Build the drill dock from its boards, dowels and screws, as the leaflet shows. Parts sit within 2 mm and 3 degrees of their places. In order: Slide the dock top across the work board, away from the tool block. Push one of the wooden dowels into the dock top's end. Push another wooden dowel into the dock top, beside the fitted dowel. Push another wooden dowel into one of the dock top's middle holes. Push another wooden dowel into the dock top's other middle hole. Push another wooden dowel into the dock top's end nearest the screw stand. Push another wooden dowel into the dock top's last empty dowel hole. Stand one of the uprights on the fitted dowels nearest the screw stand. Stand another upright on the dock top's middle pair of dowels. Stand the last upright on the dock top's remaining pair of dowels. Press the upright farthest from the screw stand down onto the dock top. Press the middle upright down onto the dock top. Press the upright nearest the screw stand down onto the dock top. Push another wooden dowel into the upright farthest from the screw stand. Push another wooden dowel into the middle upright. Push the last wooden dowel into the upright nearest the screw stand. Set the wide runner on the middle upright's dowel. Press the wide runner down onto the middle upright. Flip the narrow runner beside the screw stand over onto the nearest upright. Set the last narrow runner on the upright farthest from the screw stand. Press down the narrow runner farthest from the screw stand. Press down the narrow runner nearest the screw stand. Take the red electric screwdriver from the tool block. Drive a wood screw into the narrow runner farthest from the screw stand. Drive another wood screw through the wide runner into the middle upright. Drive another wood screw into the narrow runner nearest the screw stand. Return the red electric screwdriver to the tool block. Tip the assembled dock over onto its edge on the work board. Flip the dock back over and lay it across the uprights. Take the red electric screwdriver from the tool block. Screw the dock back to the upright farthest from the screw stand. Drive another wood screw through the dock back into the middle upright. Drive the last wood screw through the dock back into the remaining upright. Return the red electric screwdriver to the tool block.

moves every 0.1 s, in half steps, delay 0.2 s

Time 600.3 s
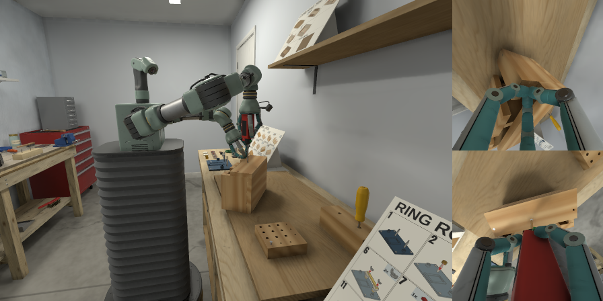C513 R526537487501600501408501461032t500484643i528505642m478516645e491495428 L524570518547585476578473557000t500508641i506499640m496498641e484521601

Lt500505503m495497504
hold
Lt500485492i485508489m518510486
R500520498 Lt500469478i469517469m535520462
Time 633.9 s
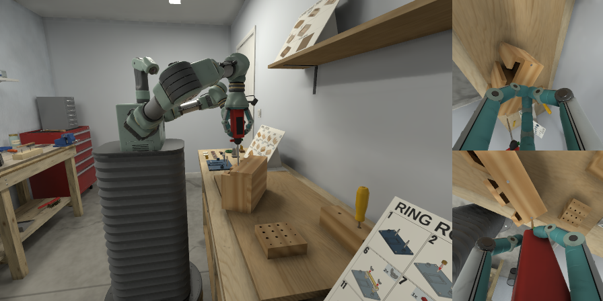C513 R510531459499600498508498400031t500485643i528503642m479517645e469488406 L519540521547585476578474557000t500507641i507499641m497497642e480500603

Lt500506503i505496504m495498504
Li505497503m495498503
Lt500491495i489506493m511506492
R496496502 Lt500473482i469517472m531518470
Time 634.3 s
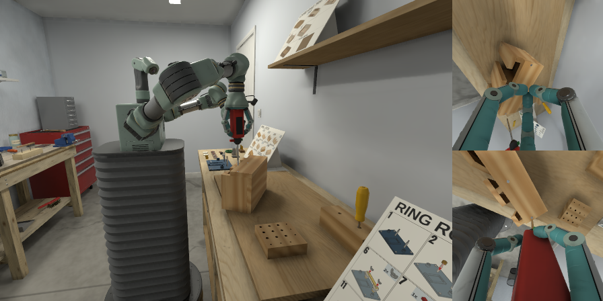C513 R510531459499600498508498400031t500485643i528503642m479517645e469489406 L519540521547585476578473557005t500513644i510496644m493496644e480500604

R496496502 Lt500464469i460522451m539522448
Lt500470475i465519460m535520457
Lt500476481i470516469m530517467
Lt500481486i475513477m525515475
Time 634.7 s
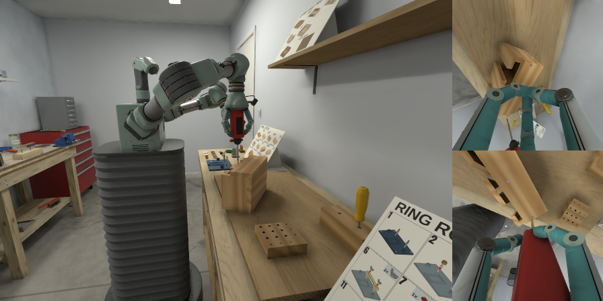C513 R510531459499600498508498400031t500485643i528503642m479517645e469489405 L519540521547585476578473557000t500506641i507500641m497497641e480500604

Lt500486490i481509484m519512483
Lt500492495i487506491m512508490
Ri458488471m545472456 Lt500498498i494502497m505504496
Lt500504501i502498502m497500501
Lt500506502i505496503m495498503
hold
Lt500498500i497501499m503502499
R496488502 Lt500494499i492503497m507504496
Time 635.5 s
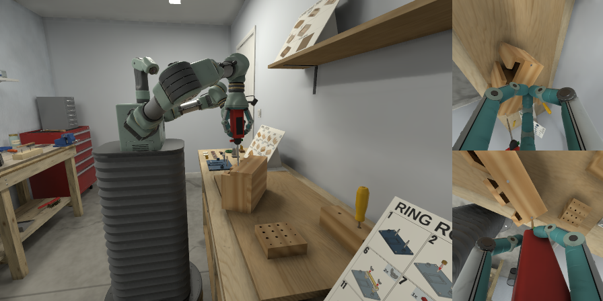C513 R510531459499600498508498400031t500485643i528503642m479517645e469489405 L519540521547585476578473557003t500512642i509498643m494497643e480500604

R496470502 Lt500507502i505496501m494496501
R496452502 Lt500529504i526484505m472484505
R496438502 Lt500536503i534479504m464479504
R496442504
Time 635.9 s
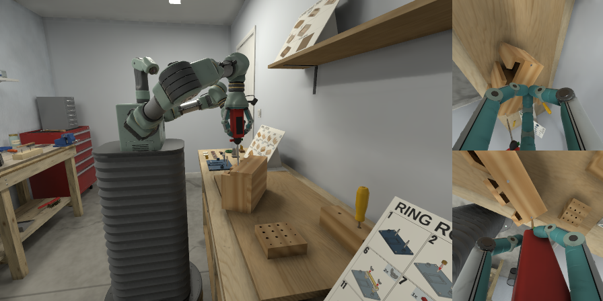C513 R510530459499600498508498400031t500485643i528503642m479517645e469488406 L519540521547585476578473557003t500512643i509497643m494497643e480500604

R496458504 Li513492499m486492499
Lt500503500
R498490502 Li500499500
Lt500499500
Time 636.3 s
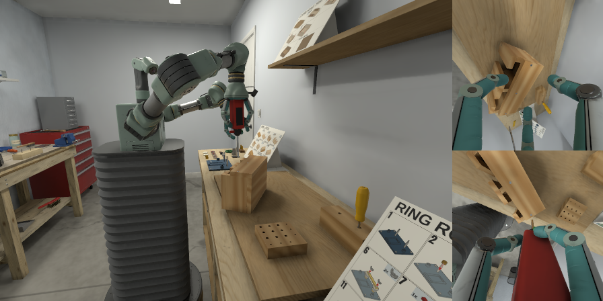C513 R510522459499600498508499400031t500485643i528503642m479517645e468483408 L519540521547585476578473557077t500547646i541477647m460477647e480500604

Li499500500m501500500
hold
B499496503
Lt500499500i499500500m501501500 B498487511
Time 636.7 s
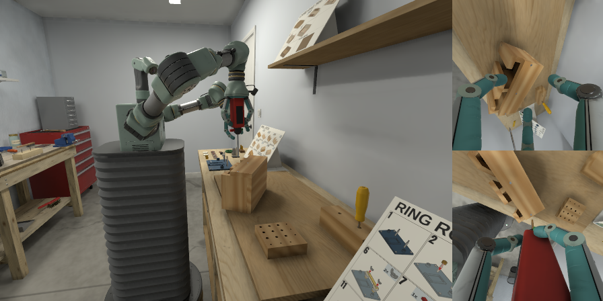C513 R510521459499600498508498400031t500485643i528503642m479517645e468483408 L519540521547585476578473557078t500547646i541477647m459476647e480500604

B497476521
B496465529
B494455536
B493448543
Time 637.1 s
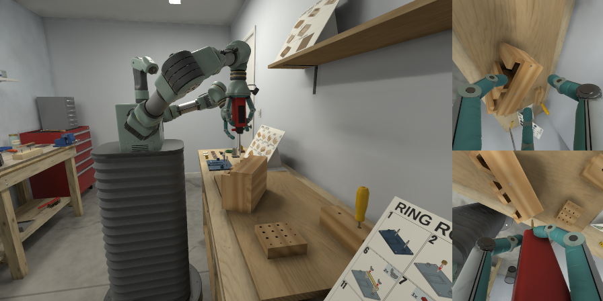C513 R513520458500600498512498401031t500485643i528503642m479517645e471483405 L519540521548585477575474560076t500546646i540477647m460477647e478500601

B493443547
B494441549
B494441550
B494443548
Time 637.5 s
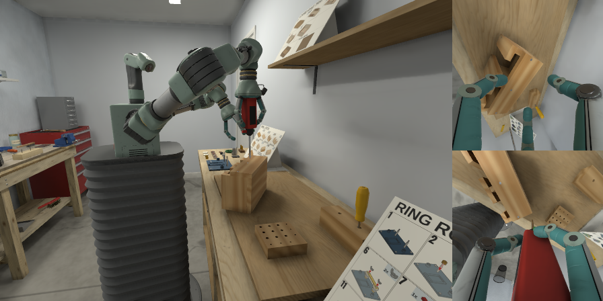C513 R521521449500600498524498403031t500485643i528503642m479517645e486483394 L520539512550585484567473569076t500546646i540477647m460477647e469500590

B493447544
B494454539
B495463532
B497472523
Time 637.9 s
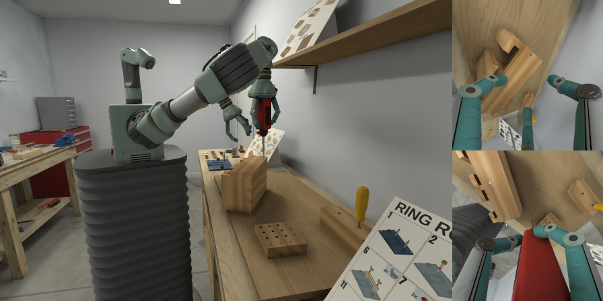C513 R533521444500600498536498407031t500485643i528503642m479517645e504483385 L523540506551585491558474577076t500546646i540477647m460477647e462500576

B498483513
hold
hold
hold
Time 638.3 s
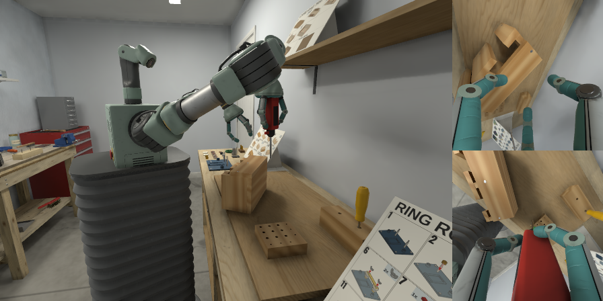C513 R538521442500600498542499409031t500485643i528503642m479517645e515482381 L524540504552585494553473580076t500546646i540477647m460477647e458500569

hold
hold
hold
hold
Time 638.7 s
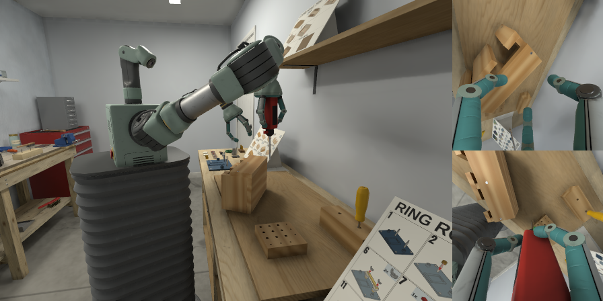C513 R537521443500600498542498409031t500485643i528503642m479517645e515483381 L523540505552585493553474581076t500546646i540477647m460477647e458500568

Rt500532475i458487471
hold
hold
hold
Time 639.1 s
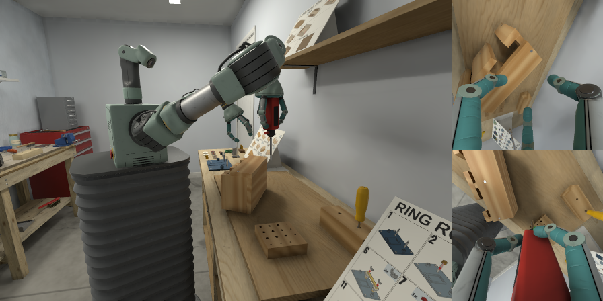C513 R537521442500600498542499409031t500485643i528503642m479517645e515483380 L524540504552585494553473580076t500546646i540477647m460477647e458500568

hold
hold
R515506493500502500500
R535516487500506500500
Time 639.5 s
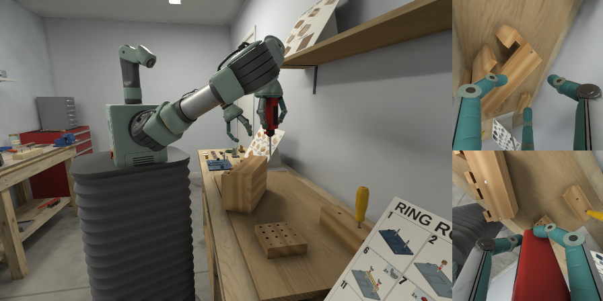C513 R537521443500600498542498409031t500485643i528503642m479517645e515483380 L523540504552585494553474580076t500546646i540477647m460477647e458500568

R566536475500510500500
R591548467500514500500
R605558458500516502500
R614562454500516502500
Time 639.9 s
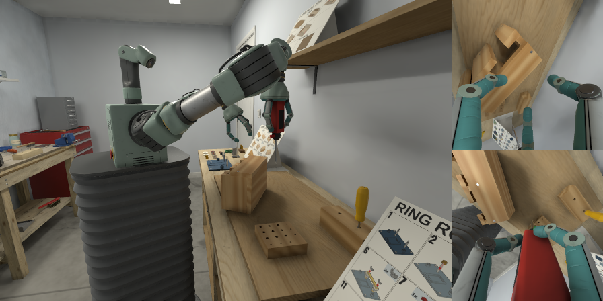C513 R544525440500600498539499408031t500485643i528503642m479517645e515484380 L523540504552585494553473580076t500546646i540477647m460477647e458500568

R614562454500516500500
R614562454500516500500
R613562456500516498500
R613562456500516500500
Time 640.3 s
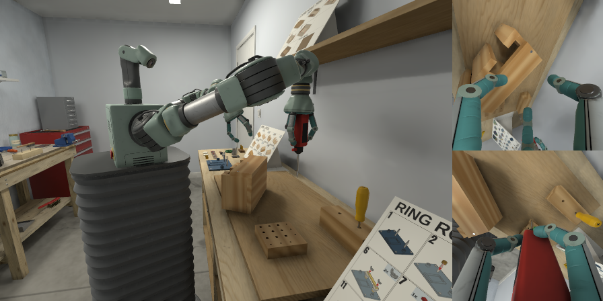C513 R562535433498600499530500405031t500485643i528503642m479517645e518490380 L524540504552585494553473580076t500546646i540477647m460477647e458500568

R614562454500518500500
R612564456502516500500
R595566463500514498500
R572566471500510498500
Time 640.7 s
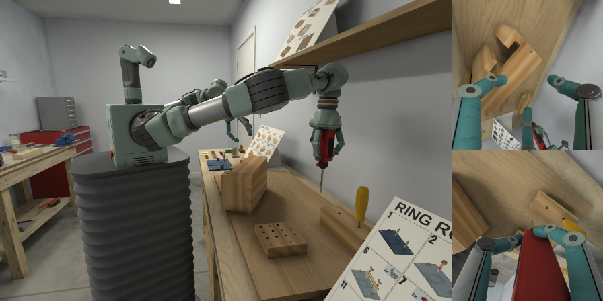C513 R581546425496600499521500402031t500485643i528503642m479517645e523495386 L523540504552585494553473580076t500546646i540477647m460477647e458500568

R541546483
R519522493500504498500
hold
R496496502
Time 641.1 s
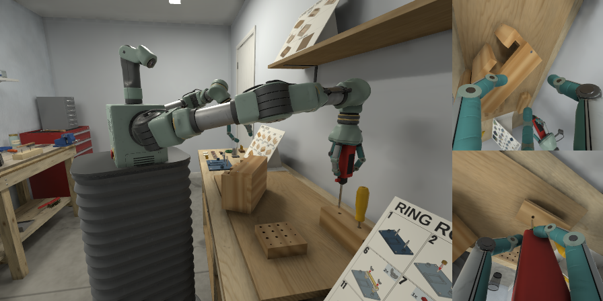C513 R593557420496600500516501401031t500485643i528503642m479517645e528502394 L524540504552585494553473580076t500546646i540477647m460477647e458500568

R494496502500500498500
hold
hold
hold
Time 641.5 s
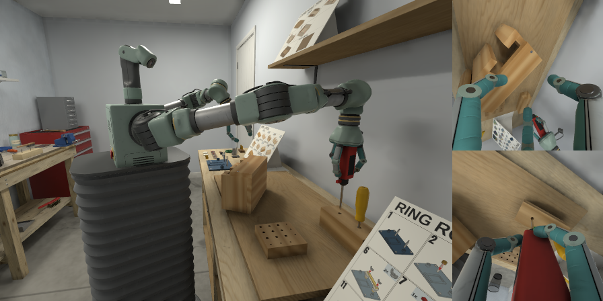C513 R593557420497600500515501401031t500485643i528503642m479517645e529503395 L523540504552585494553473580076t500546646i540477647m460477647e458500568

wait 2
R494492502
R494492502
R494492502
hold
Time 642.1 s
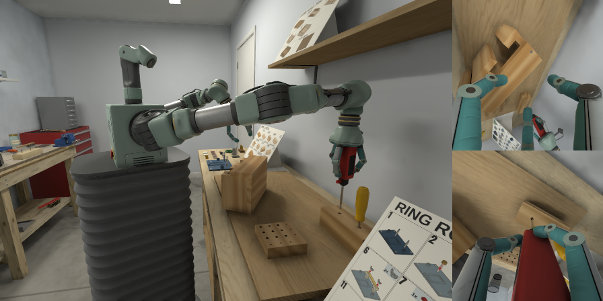C513 R593557420497600500515501401031t500485643i528503642m479517645e529503394 L523540504552585494553473580076t500546646i540477647m460477647e458500568

hold
R494502502
R494512502498498500500
R494522502
R496530502
R496540502
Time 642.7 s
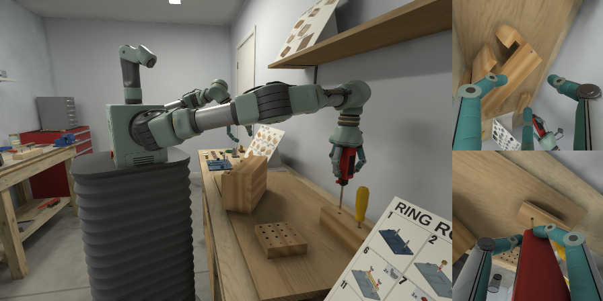C513 R593558420497600500515501401031t500485643i528503642m479517645e529503394 L523540504552585494553473580076t500546646i540477647m460477647e458500568

R496548500
R494558500
R494570498i458489471m544469456
R498584496
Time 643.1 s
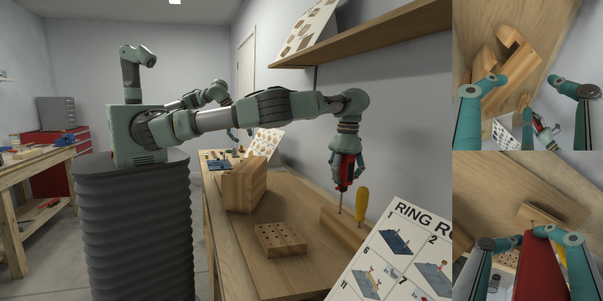C513 R593563420497600500516500401031t500485643i528503642m479517645e529506394 L523540504552585494553473580076t500546646i540477647m460477647e458500568

R502594494
R506546498
hold
hold
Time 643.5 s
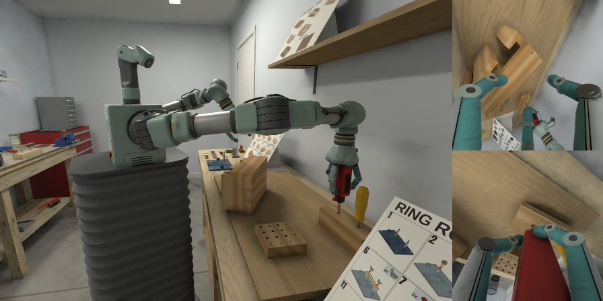C513 R593574420496600498516499401031t500485643i528503642m479517645e530512394 L523540504552585494553474581076t500546646i540477647m460477647e458500568

hold
hold
hold
R496498500t500525483i466488480m537475471
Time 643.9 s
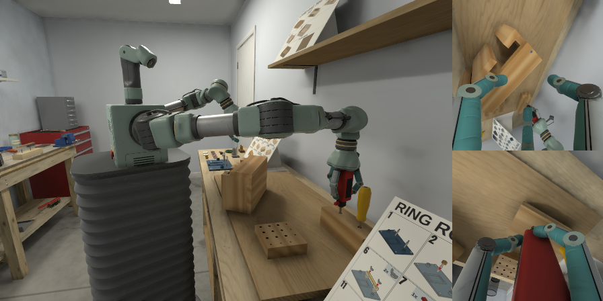C513 R593576420497600499516500401031t500485643i528503642m479517645e530512392 L523539504552585494553473580076t500546646i540477647m460477647e458500568

Rt500509495i487496495m515490493
Rt500499500i501500500m499500500
Rt500498500i501501500m499501500
R494494502t500498500i502502500m498501500
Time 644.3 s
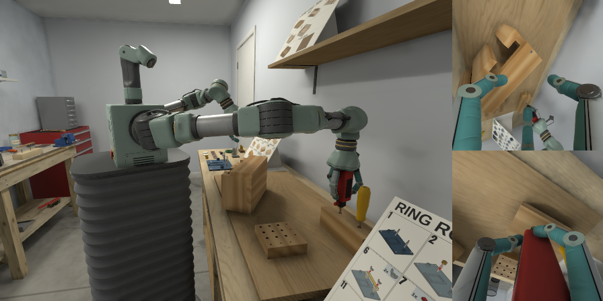C513 R593576420497600500516500401032t500485643i529503642m479517646e530512392 L524540504552585494553474580076t500546646i540477647m460477647e458500568

Rt500497500i502502500m498502500
Rt500481502i509513503m488504500
Rt500475503i517518503m484505500
Ri512518503m488503500
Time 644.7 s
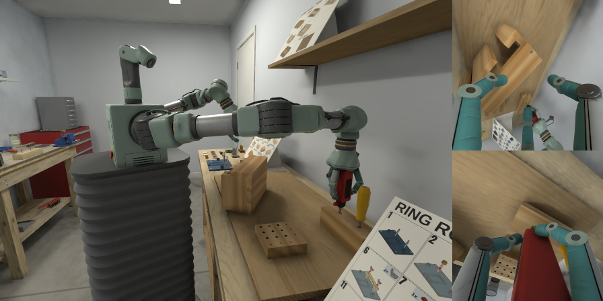C513 R593576420497600500516500401038t500481644i532504643m476519646e530512392 L523540504552585494553473580076t500546646i540477647m460477647e458500568

Rt500490501i506510501
Rt500496500i500505500m498500500
hold
R496494500m499500500
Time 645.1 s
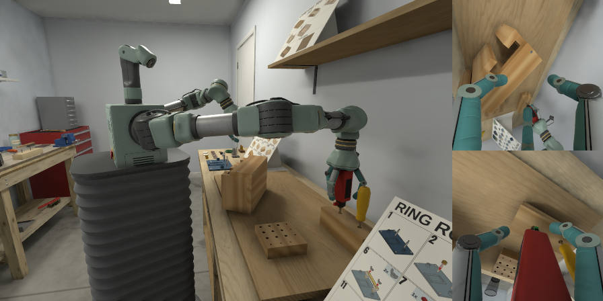C513 R593576420497600499516500401076t500457647i545524646m462523646e530512392 L523540504552585494553473580076t500546646i540477647m460477647e458500568

R496478500t500499500
R496458500
R496426502i499500500
R496400502i498499500
R496380502i496498500
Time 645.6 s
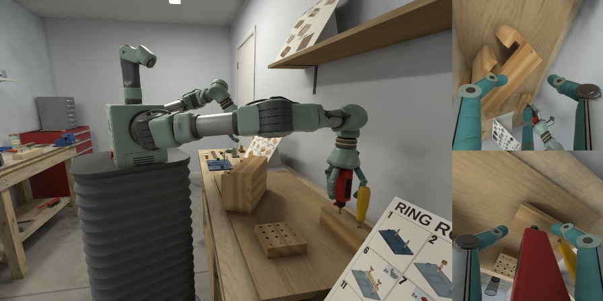C513 R593574420497600499516500401078t500455646i544525646m461523646e530511392 L523540504552585494553473580076t500546646i540477647m460477647e458500568

R490376501i496498500
R474388504
R449408510
R419434516
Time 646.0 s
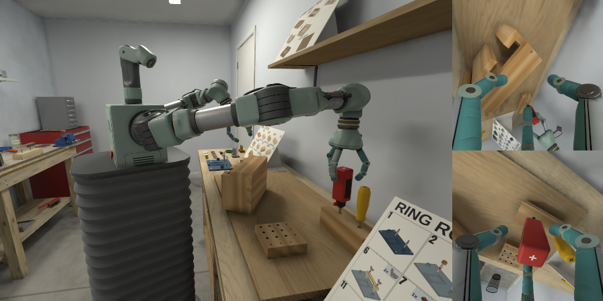C513 R593557420497600500516500401076t500455646i541524646m461523646e529503395 L523540504552585494553473580076t500546646i540477647m460477647e458500568

R396454518
R382472523
R380484523
R394492522
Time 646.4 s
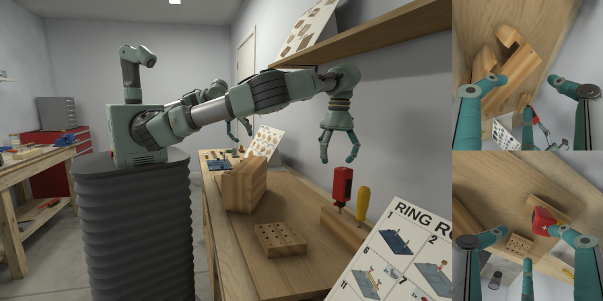C513 R584545422497600499516500401075t500455646i540523646m461523646e524495387 L523540504552585494553474580076t500546646i540477647m460477647e458500568

R416496518
R449496512
R473498506
hold
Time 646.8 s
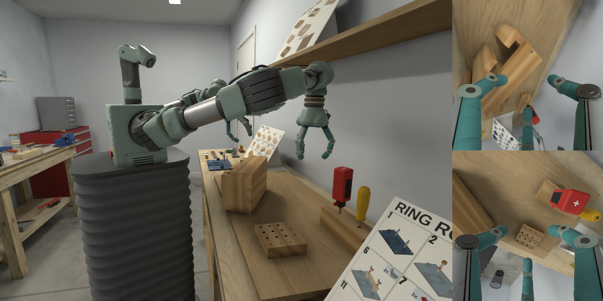C513 R567543426498600499516500401075t500455646i540523646m461523646e519496377 L523540504552585494553473580076t500546646i540477647m460477647e458500568

hold
hold
hold
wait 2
R498498502
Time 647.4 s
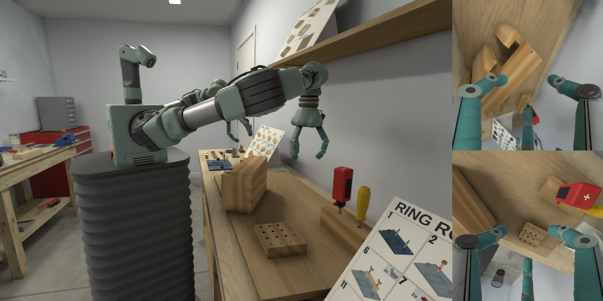C513 R564543427497600499516500401075t500455646i540523646m461523646e518496376 L523540504552585494553473580076t500546646i540477647m460477647e458500568

hold
hold
hold
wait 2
R496496500
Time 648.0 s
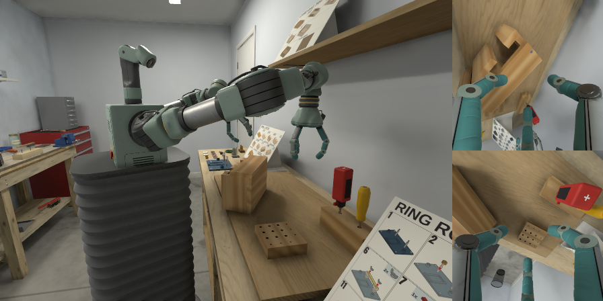C513 R564544427497600499516500401075t500455646i540523646m461523646e518496376 L523540504552585494553473580076t500546646i540477647m460477647e458500568

hold
hold
hold
hold
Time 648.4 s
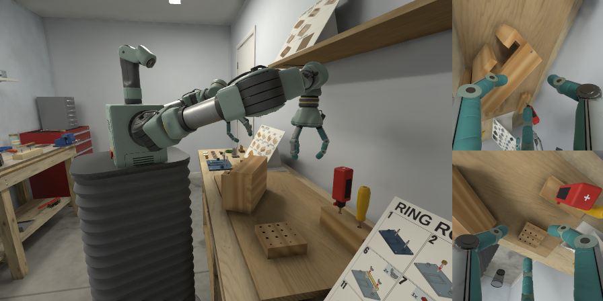C513 R564544427497600499516500401075t500455646i540523646m461523646e518496376 L523540504552585494553473580076t500546646i540477647m460477647e458500568

hold
hold
hold
hold
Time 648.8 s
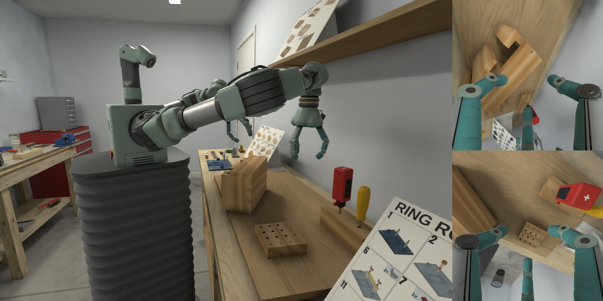C513 R564544427497600499516500401075t500455646i540523646m461523646e518496376 L523540504552585494553473580076t500546646i540477647m460477647e458500568

done
